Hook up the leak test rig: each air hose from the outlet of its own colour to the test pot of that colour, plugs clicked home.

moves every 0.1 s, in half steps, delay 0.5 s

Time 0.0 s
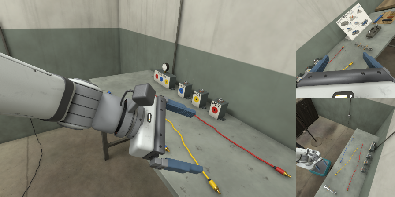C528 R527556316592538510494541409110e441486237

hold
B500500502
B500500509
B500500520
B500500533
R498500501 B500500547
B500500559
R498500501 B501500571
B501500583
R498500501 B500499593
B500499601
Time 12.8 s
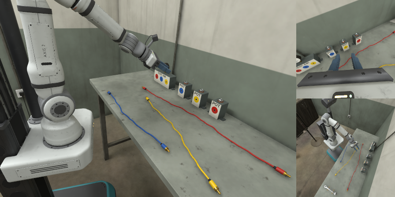C528 R530566455579556524524509403036e419483395

R487530579488440501500
R484532575490440502500
R479536568492440503500
R476536564493438501500
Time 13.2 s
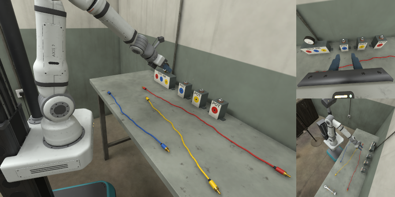C528 R531572474563563546560499420036e430485402

R471536557496438500500
R469538552497440501500
R465540543499440502500
R463542537500440500500
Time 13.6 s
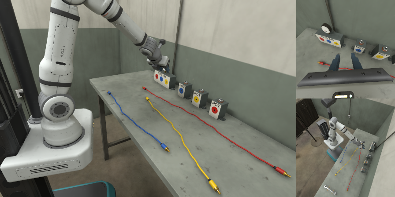C528 R528579489539568562587495451036e440488409

R462544530504440502500
R460546527504440504500
R458550521505440507500
R456554516507442508500
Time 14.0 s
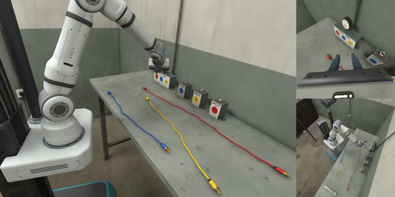C528 R522586500510570571599494491036e451493416

R458558512507452508500
R463556511504462509500
R470546510503476508500
R483532507499488506500
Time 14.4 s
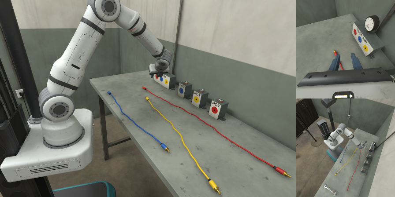C528 R514596506479568570594495533036e463501423

R492516503499496502500
hold
hold
hold
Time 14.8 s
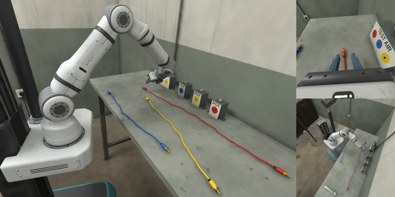C528 R506608508456563563581499558036e472511431

hold
R489510512
R479524523500498500500
R473538531
R477544529501498503500
